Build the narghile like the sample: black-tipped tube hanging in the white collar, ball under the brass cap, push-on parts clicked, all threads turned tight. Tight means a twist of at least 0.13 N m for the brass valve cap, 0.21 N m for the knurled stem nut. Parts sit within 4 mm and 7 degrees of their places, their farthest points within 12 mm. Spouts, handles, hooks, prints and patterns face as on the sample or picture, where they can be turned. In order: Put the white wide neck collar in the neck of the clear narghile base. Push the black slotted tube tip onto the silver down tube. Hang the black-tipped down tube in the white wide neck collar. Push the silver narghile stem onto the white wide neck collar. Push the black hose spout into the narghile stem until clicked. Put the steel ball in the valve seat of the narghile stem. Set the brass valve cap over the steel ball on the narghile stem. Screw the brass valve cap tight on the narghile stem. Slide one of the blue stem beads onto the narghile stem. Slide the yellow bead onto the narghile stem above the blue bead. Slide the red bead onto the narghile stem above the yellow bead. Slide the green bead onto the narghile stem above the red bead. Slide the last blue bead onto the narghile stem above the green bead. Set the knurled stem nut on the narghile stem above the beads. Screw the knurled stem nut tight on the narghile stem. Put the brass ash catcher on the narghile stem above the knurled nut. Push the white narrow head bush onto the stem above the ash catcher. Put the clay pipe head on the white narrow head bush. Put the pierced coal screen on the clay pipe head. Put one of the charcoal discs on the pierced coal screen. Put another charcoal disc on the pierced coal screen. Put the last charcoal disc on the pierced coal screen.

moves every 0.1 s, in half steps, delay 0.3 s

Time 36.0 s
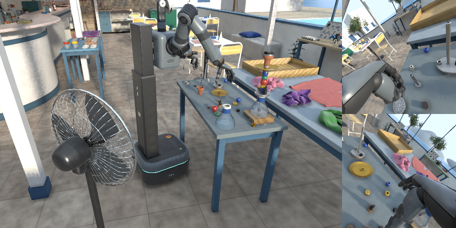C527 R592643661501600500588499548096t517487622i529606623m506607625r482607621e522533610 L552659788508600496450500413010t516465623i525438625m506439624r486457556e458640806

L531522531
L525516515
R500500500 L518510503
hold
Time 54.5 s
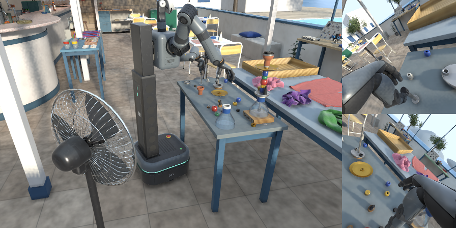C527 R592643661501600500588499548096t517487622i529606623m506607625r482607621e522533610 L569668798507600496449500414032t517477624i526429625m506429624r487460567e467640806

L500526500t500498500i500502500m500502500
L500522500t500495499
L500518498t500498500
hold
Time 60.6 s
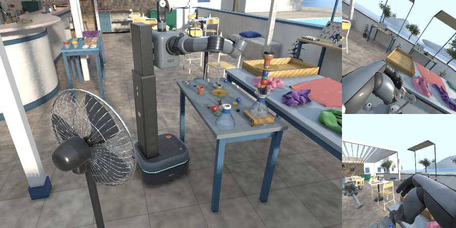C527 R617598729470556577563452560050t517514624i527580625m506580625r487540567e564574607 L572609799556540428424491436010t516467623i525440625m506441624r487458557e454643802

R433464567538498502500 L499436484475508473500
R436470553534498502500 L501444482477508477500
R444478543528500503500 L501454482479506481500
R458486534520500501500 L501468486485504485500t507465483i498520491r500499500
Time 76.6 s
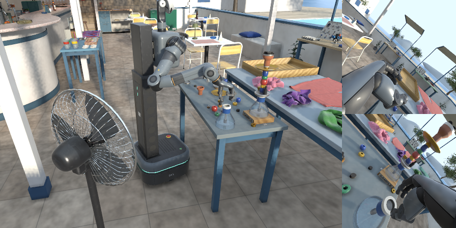C527 R586655597512598487596491525039t516519624i526575624m506575624r487540567e474633614 L532599837579517441440500420036t517480624i526427625m506427624r487460567e434647788

Rt501467483i503531484m500538484r493587521
Rt501483488m500522488
Rm500512492
Rt500496496m500505497r499512494
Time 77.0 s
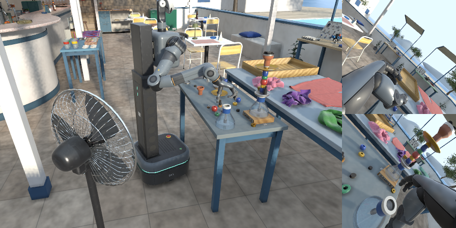C527 R586655597512598487596491525096t516481619i530614617m506607621r486560606e474633615 L532599837579517441440500420036t517480624i526427625m506427624r487460567e434647788

hold
R500500502t500502501i500497503m500497503r500499502
R509502516500502504500t500506506i499491507m500491507r501492507
R520504533500504510500t500511509i499488510m500488510r501487510
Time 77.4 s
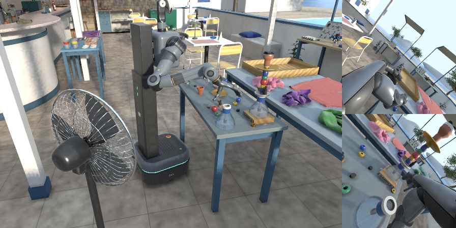C527 R586655597512598487596491525096t517464607i532630606m506630608r480629605e474633615 L532599837579517441440500420036t517480624i526427625m506427624r487460567e434647788

R533504561503504516500t500511508i499488509m500488509r501487509
R540506584503506520500t500513507i499489508m500489508r501489507
R539504598503508522500t499503502i500499500m500500499r500496503
R535502603505506522500t499495498i500498501m500498501r500500501
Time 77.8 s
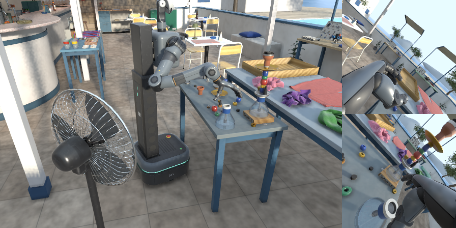C527 R588655600509599487597495524096t517468612i531623612m506624614r480624610e476634613 L532599837579517441440500420036t517480624i526427625m506427624r487460567e434647788

R529500607505504520500t500500499i500498501m500498501r500499501
R525500607505504520500t500504502i500499500m500499500
R519500607507504518500t500507503i500495502m500497501
R515502609509504516500t500500499i500499501m500499501
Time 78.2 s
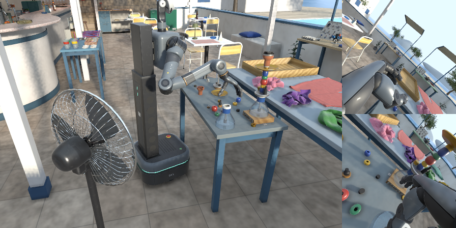C527 R595656621492599490598510519096t517476617i530616617m506617618r481615616e493637607 L532599837579517441440500420036t517480624i526427625m506427624r487460567e434647788

R511502610509502514500t500501500
R507502610509500512500t500501500 L500500500
R505504610508500510500t500504502i500497501m500498501
R503506610508500508500t500501501i500499500m500499500
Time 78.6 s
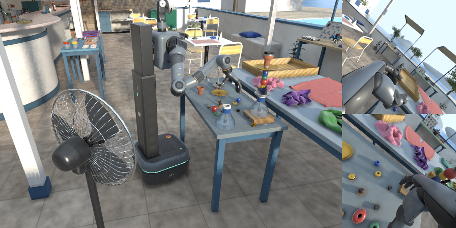C527 R599657645478597494596522517096t517480618i530612619m506614620r481614617e512640607 L532599837579517441440500420036t517480624i526427625m506427624r487460567e434647788

R501506608510500506500
R499508608510500504500
R499512610510500502500i500501500m500501500
R499514608510500502500
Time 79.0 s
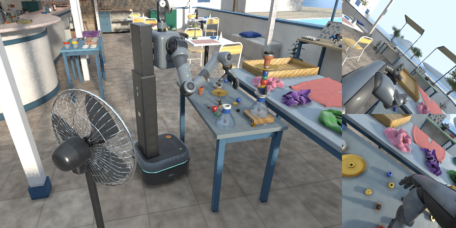C527 R600657669471596500594529518096t517482619i530611620m506613621r481614617e527644614 L532599837579517441440500420036t517480624i526427625m506427624r487460567e434647788

R499516608512500499500
R501518608512500497500
R501522606512498495500
R501524606512498493500
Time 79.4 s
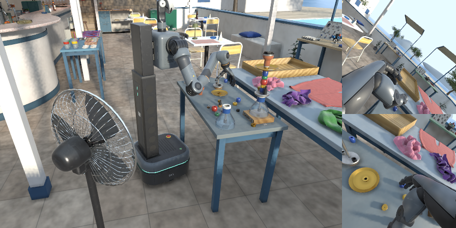C527 R600660694468595506593530520096t517481619i530612620m506613621r481614617e537647625 L532599837579517441440500420036t517480624i526427625m506427624r487460567e434647788

R503528604512500491500
R505530604512500491500
R507534602514500489500
R509536602515500487500
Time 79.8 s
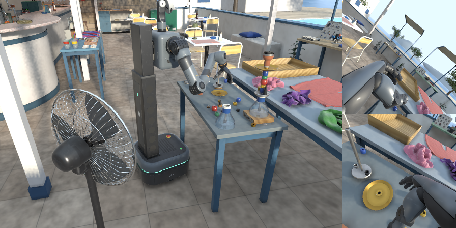C527 R601664718471595513594526523096t517481619i530612620m506613621r481614617e543650637 L532599837579517441440500420036t517480624i526427625m506427624r487460567e434647788

R511540600515500485500
R510542596513502483500
R512542584513502485500
R511538570511502485500
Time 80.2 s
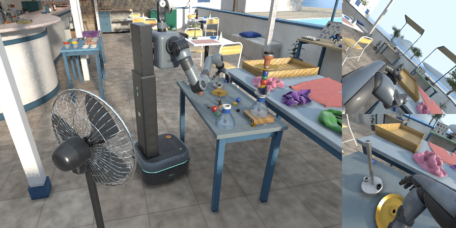C527 R602672741478595522595517525096t517481619i530612620m506614621r481614617e545652650 L532600837579517441440500420036t517480624i526427625m506427624r487460567e434647788

R508530546510502490500
R505522526508500494500
R502512510504500496500
R500504502
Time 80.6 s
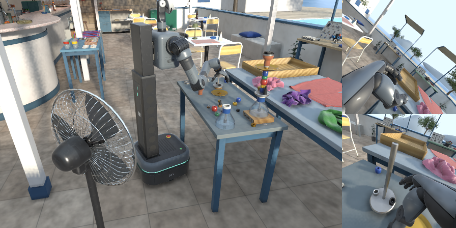C527 R605679758487595529597506526096t517481619i530612620m506614621r481614617e545653660 L532600837579517441440500420036t517480624i526427625m506427624r487460567e434647788

hold
hold
hold
hold
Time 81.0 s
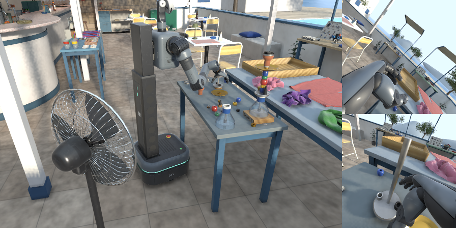C527 R606683764491594533597500526096t517481619i530612620m506614621r481614617e544653662 L532599837579517441440500420036t517480624i526427625m506427624r487460567e434647788

R502512506t500504502i500497502m500497502r500497502
R503524516i500498501m500499501r501494503
R501532524t500514504i500493503m500496501
R501538526t500503502i500497502m500496502e505496518
R501534520t500509502i500493502m500496501e509494512
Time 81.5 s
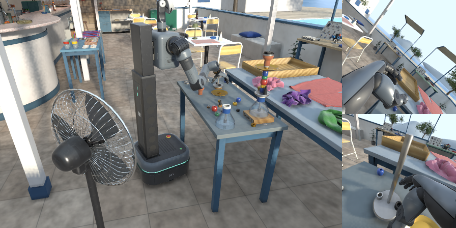C527 R606684764491594533597500525096t517481619i530612620m506613621r481613618e544653662 L532599837579517441440500420036t517480624i526427625m506427624r487460567e434647788

R500528510t500495499i500500501m500499501r500499501e508494504
R502522502t500498500r500498501e506496500
R500520500t500507502i500496502m500496501
R500512500t500501500i500500501m500498501
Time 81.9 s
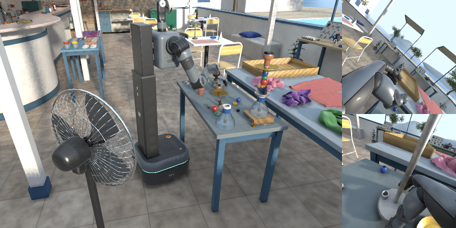C527 R606692769491594533597500525096t517489622i529607623m506609624r482608620e545652666 L532600837579517441440500420036t517480624i526427625m506427624r487460567e434647788

Rt500506502i500497501m500495501
Rt500496499i500501499m500499500r500499500
hold
Rm500501500
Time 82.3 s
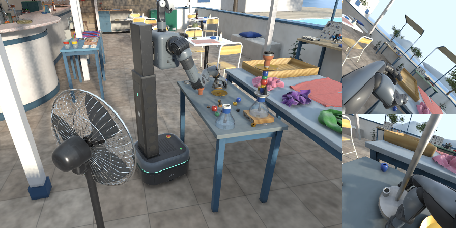C527 R606696770492594533597500525096t517491623i529604624m506606624r482607621e545652666 L532599837579517441440500420036t517480624i526427625m506427624r487460567e434647788

Ri500504499r500498500
Ri501505498
Rt500503501i500503499m500496500r500496500
Rt500505501i500501500m500495500r501494500
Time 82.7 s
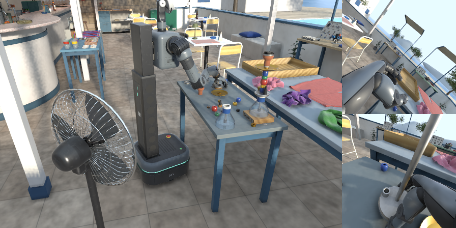C527 R606696770492594533597500525096t517488622i529601625m506605624r482606621e545652666 L532600837579517441440500420036t517480624i526427625m506427624r487460567e434647788

Rm500495500r501494500
Rt500499500m500495500r501493501
Rm500495500r501493501
Rm500495500r501493501
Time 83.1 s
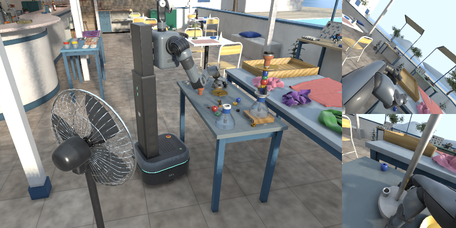C527 R606696770492594533597500525095t517491623i529603625m506602625r482603620e545652666 L532599837579517441440500420036t517480624i526427625m506427624r487460567e434647788

Rm500495500
Rm500495500r501494500
Rt500512503i500494502m500498500r500496500
Rt500525504i499487503m500496500
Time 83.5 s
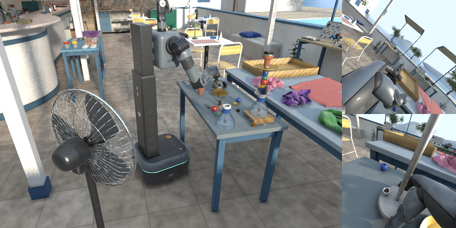C527 R607695770492594533597499525095t517489622i529604624m506596624r483598621e545652666 L532599837579517441440500420036t517480624i526427625m506427624r487460567e434647788

Rt501537503i499481504m500492500
Rt501535502i499483503m500488500
R500498500i499482503r500497501
R502482500i499481503m500487500
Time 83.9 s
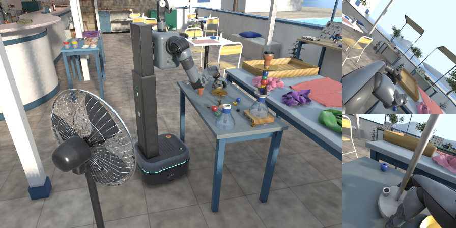C527 R606695770492594533597500525088t517493624i528600625m506596624r483595621e545652666 L532599837579517441440500420036t517480624i526427625m506427624r487460567e434647788

R502464498t503532502i499481503
R499442486500500504500r500501500
R494436466498500510500
R491442434497498514500
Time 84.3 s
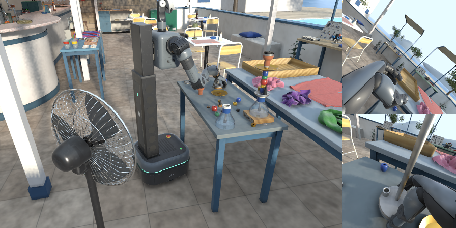C527 R606694770491594533597500525086t515496624i528600626m506596625r483593621e545652666 L532600837579517441440500420036t517480624i526427625m506427624r487460567e434647788

R488454408497498516500t504531501
R487462396497498518500e494500422
R489468394497498518500 L500498498
R489470394497498516500
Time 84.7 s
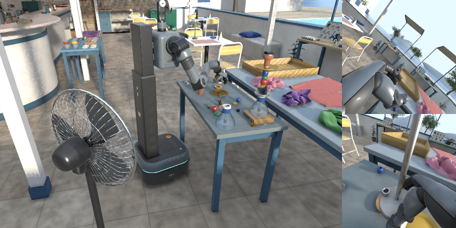C527 R605682759484594531596508526085t515496624i528601625m506595625r483594621e546652660 L532600837579517441440500420036t517480624i526427625m506427624r487460567e434647788

R489472394497498514500
R491474392499498514500 L498500500
R493476392499498512500
R493476392498498510500
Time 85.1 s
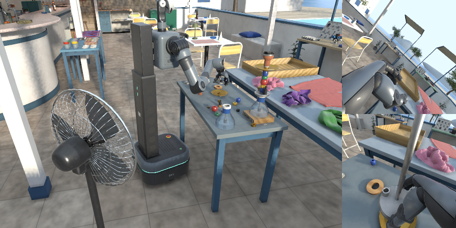C527 R601675736472591529594520526085t516497624i529601625m506595625r483594621e543652644 L532599837579517441440500420036t517480624i526427625m506427624r487460567e434647788

R493478392498498510500
R493478392498500508500
R495478390498500508500t504530501i498480503
R495478390
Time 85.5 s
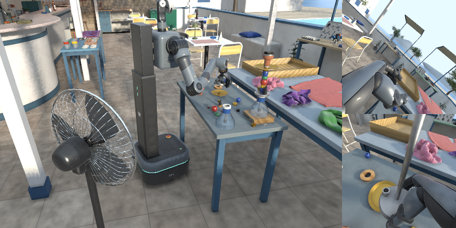C527 R599670713464589528592528527085t516497624i529601625m506595625r483594621e537649629 L532599837579517441440500420036t517480624i526427625m506427624r487460567e434647788

R495480390500500504500
R495480390
R495480392
R495482392
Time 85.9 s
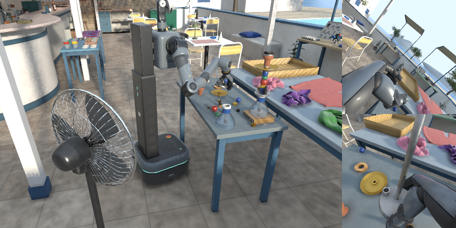C527 R598666689460587528591533527085t517497624i529601625m506595625r483594621e528645616 L532599837579517441440500420036t517480624i526427625m506427624r487460567e434647788

R495482392
R495482390500500498500
R495484390502500496500
R495484392502500494500
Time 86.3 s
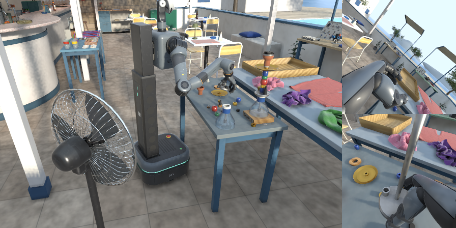C527 R597662665460587528590533527085t517497624i529601625m506595625r483594621e517640607 L532599837579517441440500420036t517480624i526427625m506427624r487460567e434647788

R495484392500500494500t502529501i498479503
R495486392500500492500
R495486392502500490500
R495486392504502490500
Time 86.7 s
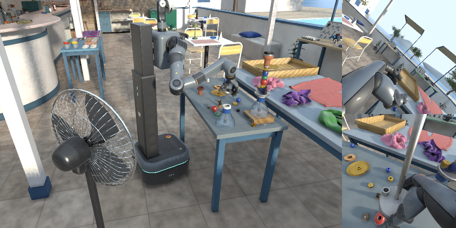C527 R596659644462588529591530528085t517497624i529601625m506595625r483594621e507636604 L532599837579517441440500420036t517480624i526427625m506427624r487460567e434647788

R495486392504502490500
R495488390501502488500
R497490392501502486500
R495490392503502484500
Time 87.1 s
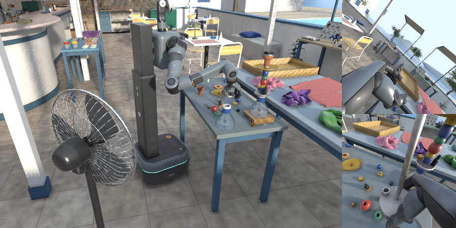C527 R595656617470590531594522527085t517496624i528600625m506595625r483594621e501634602 L532599837579517441440500420036t517480624i526427625m506427624r487460567e434647788

R495492394503502484500
R494494406503502484500
R495496424503502486500
R494500448502500490500
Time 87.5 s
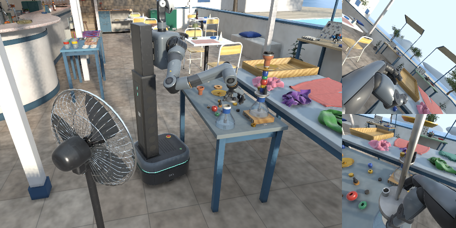C527 R594655593481592534596510526085t516496624i528600625m506595625r483594621e500632601 L532599837579517441440500420036t517480624i526427625m506427624r487460567e434647788

R495502470502500494500
R497502488
hold
R500498500498500500500
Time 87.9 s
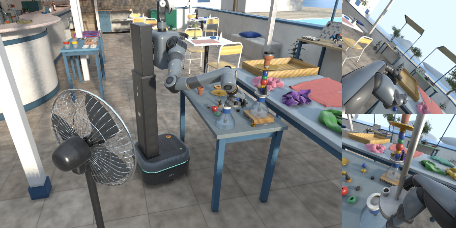C527 R593655579490593536597501526085t516496624i528600625m506595625r483594621e502631599 L532599837579517441440500420036t517480624i526427625m506427624r487460567e434647788

R498496500
hold
hold
hold
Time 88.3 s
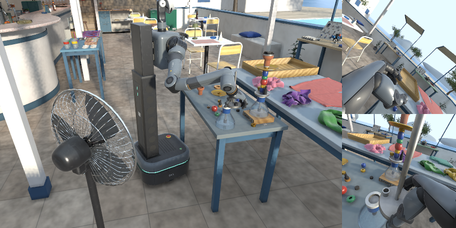C527 R593655578490593536597500526085t516496624i528600625m506595625r483594621e502631599 L532599837579517441440500420036t517480624i526427625m506427624r487460567e434647788

R497500516502500502500t504535501i498476503m499487499
R489500533t504542499i498473502m500485498
R484502551504498504500t504543499i498472503m500484499
R481504561506498504500
R483508557t504544499i498472502
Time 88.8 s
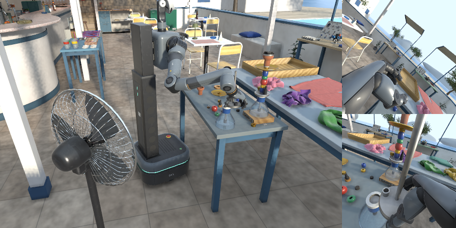C527 R593655579490593537597500526085t516496624i528600625m506595625r483594621e501631600 L532599837579517441440500420036t517480624i526427625m506427624r487460567e434647788

R486510543502498502500
R491512524
R496514510502500500500
R498518504
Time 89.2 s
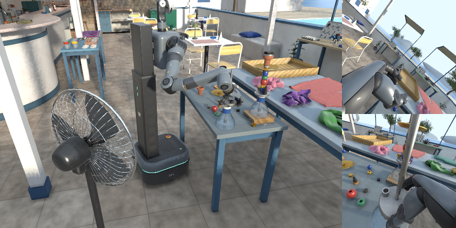C527 R589657591488591539596502527084t516496624i528600626m506594625r483594621e495634604 L532599837579517441440500420036t517480624i526427625m506427624r487460567e434647788

R500520500
R498522500
R498526500500500502500
R496528500
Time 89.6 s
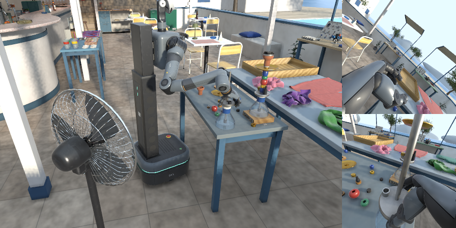C527 R588661594487591540596502527084t516496624i528599625m506594625r483594621e493636606 L532599837579517441440500420036t517480624i526427625m506427624r487460567e434647788

R494534500500500504500
R496536500t503547497i498474503m500489499
R496530500
hold
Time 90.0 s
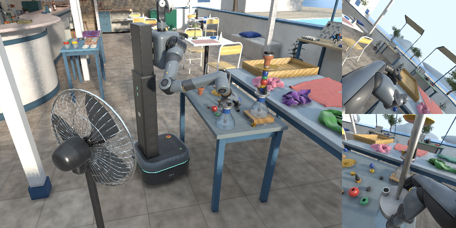C527 R588664594487591539596501527083t516497624i528600625m506593625r483594621e494637607 L531600838579517441440500420036t517480624i526427625m506427624r487460567e434647788

hold
R500518500
R502506502500500502500
R504496502
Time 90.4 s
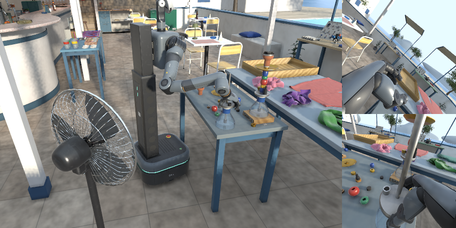C527 R587664594487591540596501528082t516499624i529602624m506592625r483594621e494637607 L531600838579516441440500420036t517480624i526427625m506427624r487460567e434647788

R504490502
R502490502
hold
R500490500
